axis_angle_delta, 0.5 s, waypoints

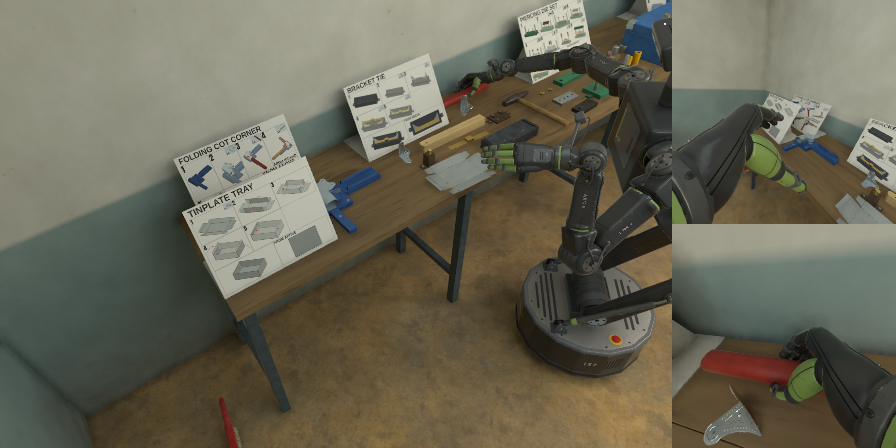R 583 -626 26, 55 39 -73, 64 -76 8, 42, tips 15 18 124, 21 75 125, 4 75 125, -12 77 121, -27 78 109. L 485 246 348, 63 -55 -55, -78 -46 -43, 96, tips 15 12 123, 21 -106 124, 4 -106 125, -13 -107 122, -28 -104 102. Base. Camera 638 1365 1172, 21 -68 -70, -97 -21 -9

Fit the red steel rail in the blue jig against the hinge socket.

right position: 0.0 0.1 -0.2; rotation: 0.34 0.34 0.88 0.7; gripper: 2.1; thumb: 0.2 2.8 -0.8; index: -0.1 -1.4 -0.3; middle: 0.0 -0.8 -0.2; ring: 0.0 -0.7 0.0; little: 0.0 -0.6 0.0
left position: 0.0 0.0 0.0; rotation: -0.69 -0.73 0.02 0.1
base: 0.0 0.0 0.0
